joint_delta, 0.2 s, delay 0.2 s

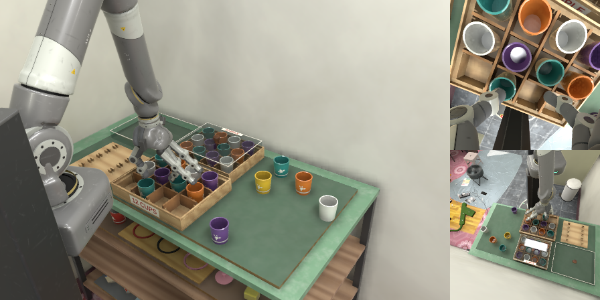R joints 26 30 17 132 -32 24 99, 440 -75 116, 0 -1 -100, -5 -100 1, 65, tips 0 -45 176, 30 125 157, 0 43 178, -30 125 157. Torso joints 847. Base. Camera -530 -535 835, 83 21 -52, 22 -98 -5

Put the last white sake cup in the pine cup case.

R681538527426472552334501t500500500i500500500m500500500r500500500 B500500500
